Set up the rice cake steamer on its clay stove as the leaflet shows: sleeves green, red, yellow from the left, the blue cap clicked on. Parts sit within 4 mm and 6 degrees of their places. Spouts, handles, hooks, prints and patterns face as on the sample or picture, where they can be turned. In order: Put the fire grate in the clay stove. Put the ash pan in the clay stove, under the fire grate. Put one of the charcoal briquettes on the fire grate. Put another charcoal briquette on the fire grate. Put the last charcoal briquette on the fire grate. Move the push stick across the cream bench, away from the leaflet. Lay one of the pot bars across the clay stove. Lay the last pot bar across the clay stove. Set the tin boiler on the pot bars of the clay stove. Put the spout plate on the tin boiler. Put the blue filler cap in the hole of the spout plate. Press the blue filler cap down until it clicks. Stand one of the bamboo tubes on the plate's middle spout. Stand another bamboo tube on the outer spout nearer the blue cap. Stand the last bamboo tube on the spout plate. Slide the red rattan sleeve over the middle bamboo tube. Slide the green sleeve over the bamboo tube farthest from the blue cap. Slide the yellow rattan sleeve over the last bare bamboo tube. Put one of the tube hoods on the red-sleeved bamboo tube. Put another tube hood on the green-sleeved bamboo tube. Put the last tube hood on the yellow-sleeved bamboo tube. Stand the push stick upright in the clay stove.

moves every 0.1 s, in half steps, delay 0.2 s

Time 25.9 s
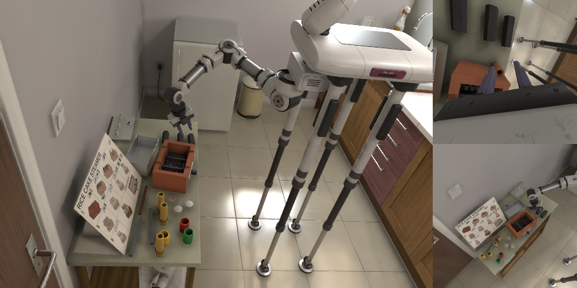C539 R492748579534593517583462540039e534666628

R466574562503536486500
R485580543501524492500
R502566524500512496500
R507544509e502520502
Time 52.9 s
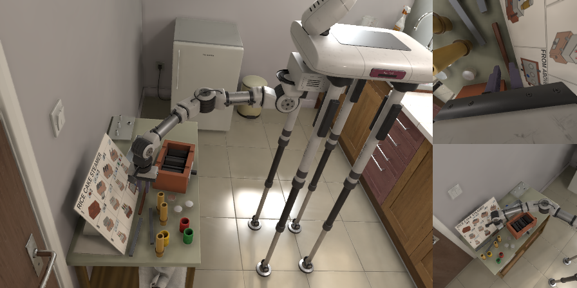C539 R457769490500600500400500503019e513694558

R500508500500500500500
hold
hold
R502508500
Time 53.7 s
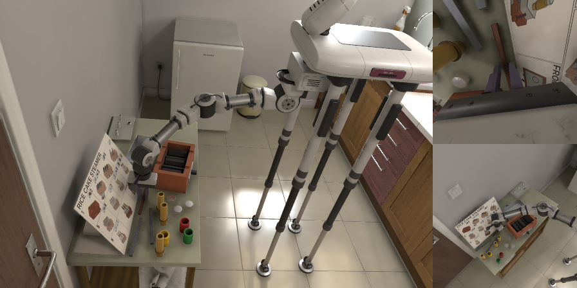C539 R457776490500600500400500501019e514697557

R498512502500500500490
hold
hold
hold
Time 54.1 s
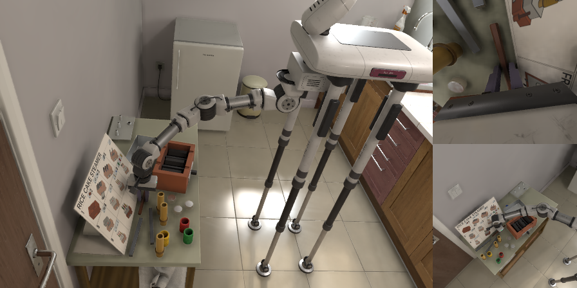C539 R457779490500600500400500501019e514699556

R500500500
hold
R500498500500500500497
R500486500500500500497
R500470500500500500497
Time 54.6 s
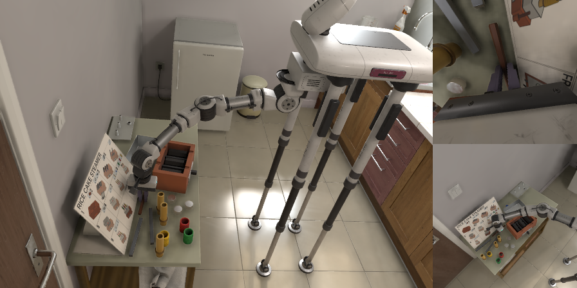C539 R457779489500600500400500501013e514699556

R500440500500500500497e495464516
R500414502500500500497e491450517
R502388506500500500505e490434523
R505378518e491434537
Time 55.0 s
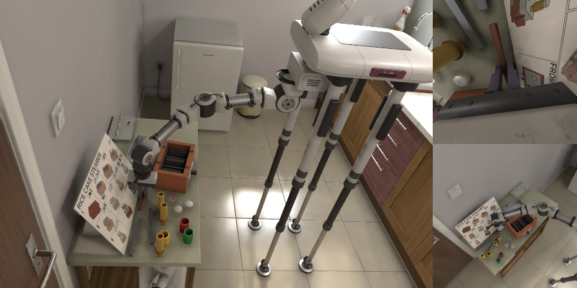C539 R457768490500600500400500501013e513692559

R511382547e493434566
R519402577e497442594
R523428604e506454619
R526450618e513462623
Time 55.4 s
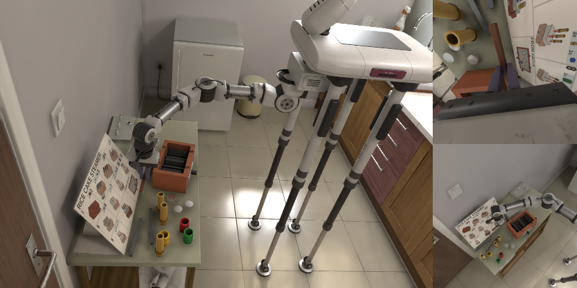C539 R460744498499600500400499501013e512679572

R527468626e525472630
R529480628e532478622
R531490632e542486623
R529494632e548488616
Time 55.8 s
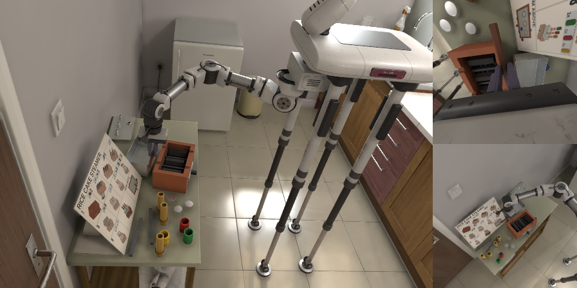C539 R466736527499600500400499501013e517672598

R529494632e556490612
R529496632e563490605
R529498632e567496599
R529504630e572498591
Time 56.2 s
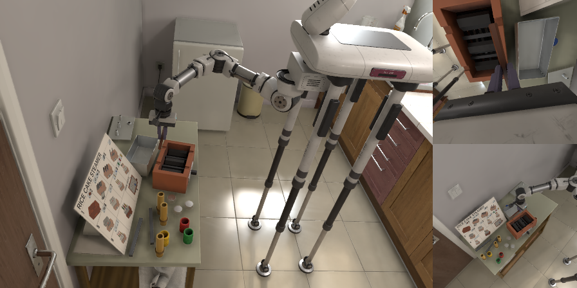C539 R472735554499600500400499501013e528670621

R529514628e576502586
R529528626e577510578
R526550616e568526565
R521576600e555538550
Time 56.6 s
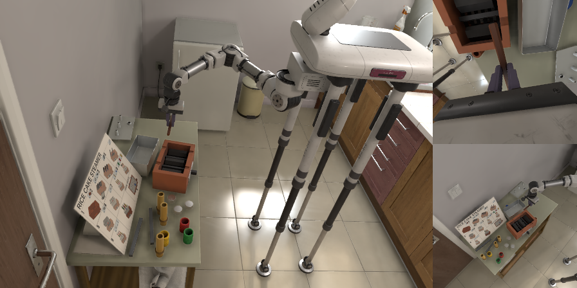C539 R478738577500600500400500501013e543670639

R515604565e532554530
R508620535e511560513
R501616512e496558502
R500602502
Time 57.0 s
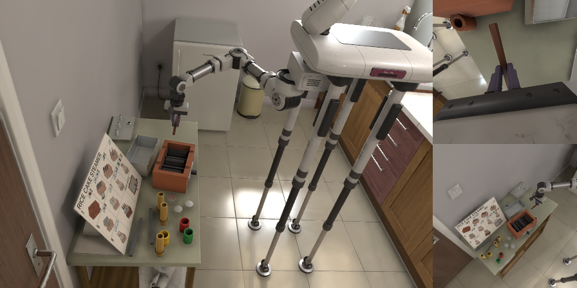C539 R481757592500600500400500501013e551680646

R500572500
R500546500
R500520500
hold
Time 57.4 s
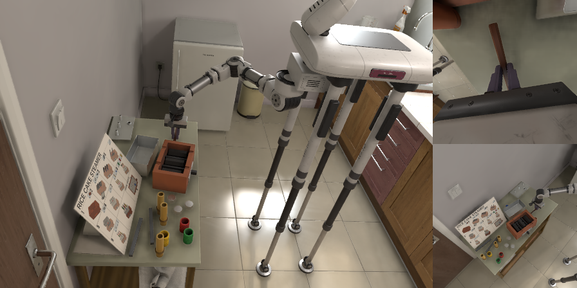C539 R481773592500600500400500501013e550689645

hold
R500504498
R500508498498500500500
R500518500
R498522502e498506498
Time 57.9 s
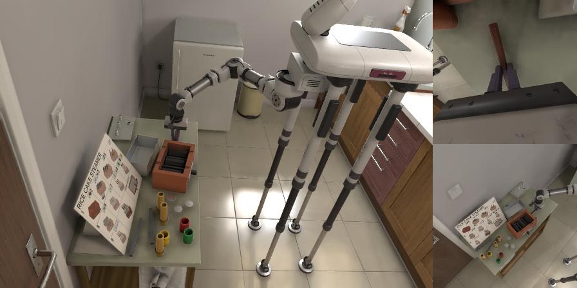C539 R481775592500600499400500501013e550691645

R498520500
R500512500
R502508500
R500504500500500500510
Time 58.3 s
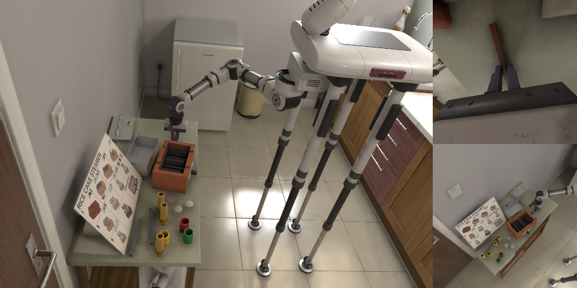C539 R481779592500600499400500501013e549692644

hold
hold
hold
hold
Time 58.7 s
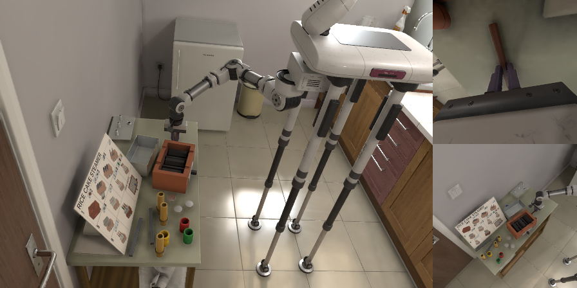C539 R481779592500600500400500501023e549692644

hold
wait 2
R500488500
R500472500
R500446498500504500500
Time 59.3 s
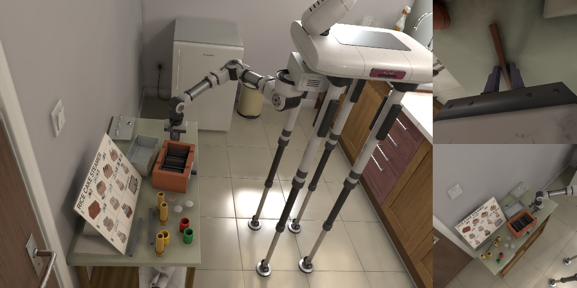C539 R481779592500600499400500501023e549692644

R500426494500514502500
R501414484502534504500e502452504
R504418474502554504510
R505430462502566504500e489458491
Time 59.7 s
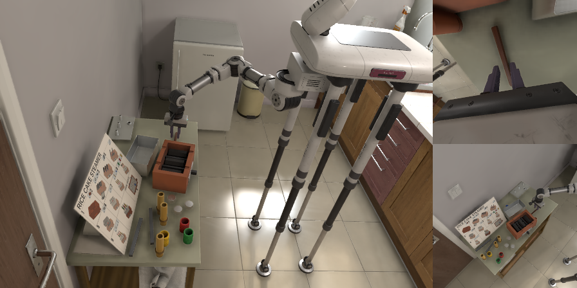C539 R481765591498600500401498512023e551685646

R505444454502570506500e487466489
R506454448504572506500e479470483
R508464442504574504500e470474474
R508470438504574504500
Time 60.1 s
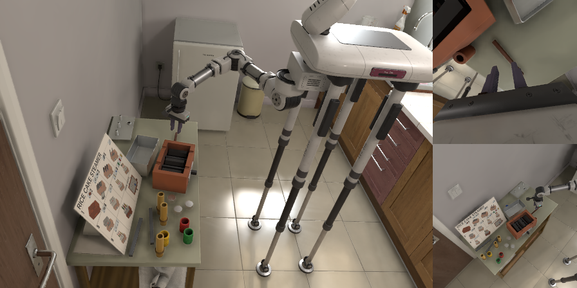C539 R482752580495600504422493562033e548678643

R510478437504574504500
R511484435506574502500e455488457
R511486433506574502500e451484448
R513490429506572502500e450488442
